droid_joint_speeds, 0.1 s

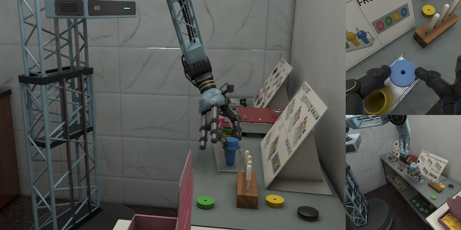R joints 28 78 28 109 30 -53 53, 736 -92 112, 56 -27 -78, -41 -91 2, 43, tips 0 -35 176, 30 102 174, 0 31 178, -30 105 172. Torso joints 837. Camera 1111 -1269 527, -43 86 -27, 89 45 0

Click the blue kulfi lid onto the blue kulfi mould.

[-0.01, 0.02, 0.00, -0.02, 0.00, 0.01, 0.00, 0.72, 0.000, 0.000, 0.000, 0.000, 0.000, 0.000, 0.000, 0.000, 0.000, 0.000, 0.000, 0.000, 0.000]
